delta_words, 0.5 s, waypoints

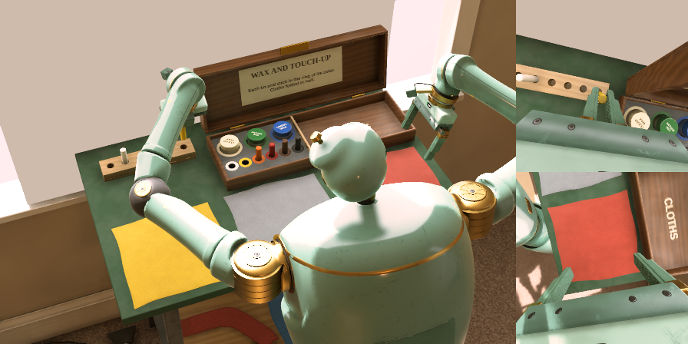R 376 1337 1407, -32 94 -11, -34 -1 94, 110. L -221 1360 1503, -15 91 39, 94 1 34, 14. Base. Camera 2272, -1 72 70, 100 2 0

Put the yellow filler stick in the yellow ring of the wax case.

R left 1 up 1 near 1 tipaway 0 L right 70 up 10 near 50 tipaway 0 close 6 B500500500
